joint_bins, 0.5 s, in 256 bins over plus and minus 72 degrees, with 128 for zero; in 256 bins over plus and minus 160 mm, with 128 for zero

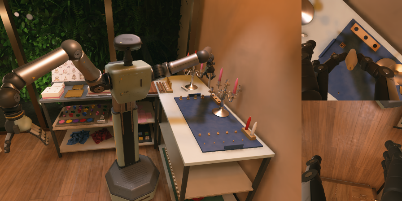R joints 149 17 122 83 40 61 68, 439 -630 361, 0 0 -100, 0 100 0, 126, tips 0 -75 145, 23 74 147, 0 74 147, -23 74 147. L joints 127 50 70 82 63 13 -37, 14 861 271, -14 35 -93, 95 31 -3, 14, tips 0 17 144, 23 -78 145, 0 -15 146, -23 -78 145. Torso joints 776. Base. Camera 1221 -413 914, -78 40 -48, 45 89 1

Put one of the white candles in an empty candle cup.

128 128 128 128 128 128 128 255 128 128 128 128 128 128 128 128 128 128 128 128 123 98 128 148 129 150 165 0 128 128 128 128 128 128 128 128 128 128 128 128 128 128 128 128
